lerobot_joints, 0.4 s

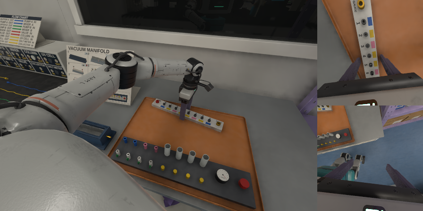R joints 4 133 28 108 -39 100 -148, 307 -316 405, 0 0 -100, 0 -100 0, 128. L joints 84 26 -100 48 -85 77 -58, 614 272 22, 0 0 -100, -98 -18 0, 76. Torso joints 354. Base. Head 40 42. Camera 134 54 529, 57 48 -67, 64 -77 0
{"right_j1.pos": 4.0, "right_j2.pos": 132.8, "right_j3.pos": 27.7, "right_j4.pos": 108.0, "right_j5.pos": -38.7, "right_j6.pos": 99.9, "right_j7.pos": -147.6, "right_grip.pos": 100, "left_j1.pos": 84.2, "left_j2.pos": 26.3, "left_j3.pos": -99.9, "left_j4.pos": 47.8, "left_j5.pos": -85.3, "left_j6.pos": 77.4, "left_j7.pos": -57.9, "left_grip.pos": 59, "t1.pos": 353.6, "forward.pos": 0.0, "left.pos": 0.0, "turn_left.pos": 0.0, "pan.pos": 40.0, "tilt.pos": 42.0}

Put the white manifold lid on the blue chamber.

{"right_j1.pos": 4.0, "right_j2.pos": 132.8, "right_j3.pos": 27.7, "right_j4.pos": 108.0, "right_j5.pos": -38.7, "right_j6.pos": 99.9, "right_j7.pos": -147.6, "right_grip.pos": 100, "left_j1.pos": 84.2, "left_j2.pos": 26.3, "left_j3.pos": -99.9, "left_j4.pos": 47.9, "left_j5.pos": -85.3, "left_j6.pos": 77.3, "left_j7.pos": -57.8, "left_grip.pos": 28, "t1.pos": 353.6, "forward.pos": 0.0, "left.pos": 0.0, "turn_left.pos": 0.0, "pan.pos": 39.9, "tilt.pos": 42.0}
